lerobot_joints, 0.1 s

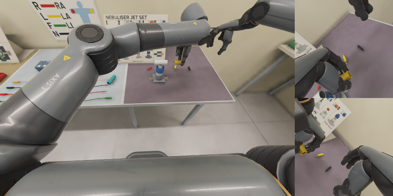R joints 97 99 -89 108 99 -53 16, 600 -365 217, 0 -1 -100, 97 25 0, 58, tips 17 10 123, 27 83 125, 6 84 125, -13 40 67. L joints 104 6 -82 58 84 -73 66, 601 -220 140, -24 0 -97, -96 18 24, 19, tips 17 -28 124, 25 -63 125, 6 -64 124, -14 -42 56. Torso joints 519. Base. Camera 122 -3 482, 57 -2 -82, -4 -100 0
{"right_j1.pos": 97.0, "right_j2.pos": 99.4, "right_j3.pos": -89.3, "right_j4.pos": 108.4, "right_j5.pos": 98.8, "right_j6.pos": -53.3, "right_j7.pos": 16.0, "right_grip.pos": 60, "right_thumb_x.pos": 16.6, "right_thumb_y.pos": 9.6, "right_thumb_z.pos": 123.4, "right_index_x.pos": 26.9, "right_index_y.pos": 83.3, "right_index_z.pos": 124.9, "right_middle_x.pos": 5.6, "right_middle_y.pos": 83.9, "right_middle_z.pos": 124.7, "right_ring_x.pos": -13.1, "right_ring_y.pos": 40.0, "right_ring_z.pos": 66.6, "left_j1.pos": 104.0, "left_j2.pos": 5.8, "left_j3.pos": -81.6, "left_j4.pos": 57.6, "left_j5.pos": 84.2, "left_j6.pos": -72.9, "left_j7.pos": 65.6, "left_grip.pos": 20, "left_thumb_x.pos": 16.9, "left_thumb_y.pos": -27.7, "left_thumb_z.pos": 123.8, "left_index_x.pos": 25.0, "left_index_y.pos": -63.4, "left_index_z.pos": 124.7, "left_middle_x.pos": 5.6, "left_middle_y.pos": -63.6, "left_middle_z.pos": 124.3, "left_ring_x.pos": -13.5, "left_ring_y.pos": -42.4, "left_ring_z.pos": 56.2, "t1.pos": 519.1, "forward.pos": 0.0, "left.pos": 0.0, "turn_left.pos": 0.0}

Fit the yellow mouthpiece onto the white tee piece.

{"right_j1.pos": 97.0, "right_j2.pos": 99.3, "right_j3.pos": -89.3, "right_j4.pos": 108.4, "right_j5.pos": 98.7, "right_j6.pos": -53.2, "right_j7.pos": 16.1, "right_grip.pos": 60, "right_thumb_x.pos": 16.0, "right_thumb_y.pos": 8.8, "right_thumb_z.pos": 123.4, "right_index_x.pos": 27.1, "right_index_y.pos": 83.1, "right_index_z.pos": 124.9, "right_middle_x.pos": 5.6, "right_middle_y.pos": 84.4, "right_middle_z.pos": 124.6, "right_ring_x.pos": -13.2, "right_ring_y.pos": 39.9, "right_ring_z.pos": 66.7, "left_j1.pos": 103.5, "left_j2.pos": 8.8, "left_j3.pos": -82.2, "left_j4.pos": 59.9, "left_j5.pos": 84.5, "left_j6.pos": -74.7, "left_j7.pos": 70.4, "left_grip.pos": 5, "left_thumb_x.pos": 17.1, "left_thumb_y.pos": -35.8, "left_thumb_z.pos": 121.3, "left_index_x.pos": 25.0, "left_index_y.pos": -60.0, "left_index_z.pos": 123.8, "left_middle_x.pos": 5.6, "left_middle_y.pos": -59.1, "left_middle_z.pos": 122.7, "left_ring_x.pos": -13.3, "left_ring_y.pos": -42.0, "left_ring_z.pos": 56.9, "t1.pos": 519.5, "forward.pos": 0.0, "left.pos": 0.0, "turn_left.pos": 0.0}
